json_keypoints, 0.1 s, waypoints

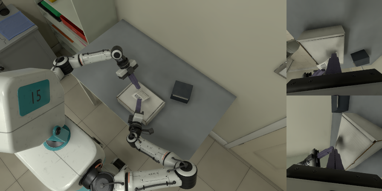R 475 -64 939, 80 51 -31, -37 3 -93, 0. L 555 8 922, -4 -57 -82, 100 -8 0, 0. Base. Camera 146 -348 1932, 34 26 -90, 61 -79 0
{"right": {"points": [378.4, -126.1, 976.1, 478.3, -64.7, 948.6, 470.8, -64.1, 929.9]}, "left": {"points": [560.1, 76.8, 1020.0, 564.8, 7.4, 921.7, 544.9, 9.0, 921.7]}, "base": [0.0, 0.0, 0.000]}

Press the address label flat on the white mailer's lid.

{"right": {"points": [377.5, -128.1, 967.8, 476.2, -64.8, 940.1, 468.3, -63.8, 921.7]}, "left": {"points": [559.9, 77.4, 1019.9, 564.6, 7.9, 921.6, 544.6, 9.5, 921.6]}, "base": [0.5, 0.1, 0.001]}
